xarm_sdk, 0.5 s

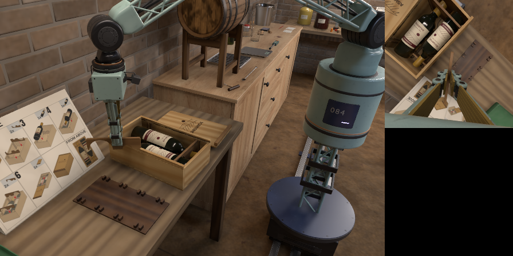R 831 -658 183, 0 0 -100, 85 52 0, 7. Camera 1475 -88 730, -78 -36 -52, -44 90 3
arm.set_servo_cartesian([831.4, -657.9, 183.1, 179.9, 0.0, 121.2])
arm.set_gripper_position(34)

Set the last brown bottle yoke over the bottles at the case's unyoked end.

arm.set_servo_cartesian([776.1, -677.3, 186.9, 180.3, -0.2, 79.3])
arm.set_gripper_position(2)
